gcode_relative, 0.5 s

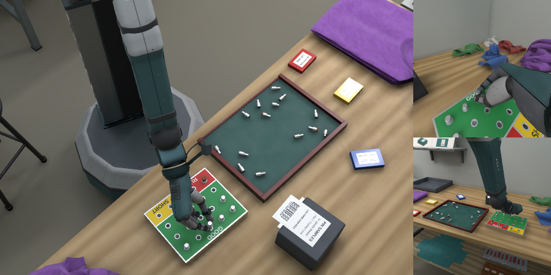R 747 12 52, 43 47 -77, 75 -67 1, 1, tips 14 35 124, 16 58 126, 6 45 65. Camera 1164 -145 1133, -50 19 -84, 38 93 -1

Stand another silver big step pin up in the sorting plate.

G91 G1 X0.7 Y-0.1 Z-7.6 A0.0 B0.0 C0.0 S0.0
M100 (middle) 0.0 0.0 1.3
